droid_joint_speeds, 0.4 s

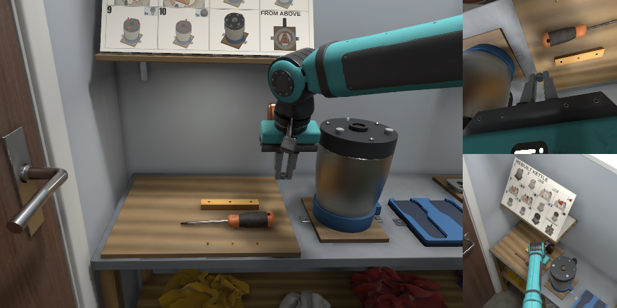R joints -55 -12 118 -10 64 42, 381 392 126, 23 5 -97, -28 96 -2, 15. Base. Camera -269 351 451, 89 22 -41, 25 -97 3

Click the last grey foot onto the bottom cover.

[0.02, -0.27, -0.13, 0.00, 0.32, -0.08, 0.94, 0.000, 0.000, 0.000]
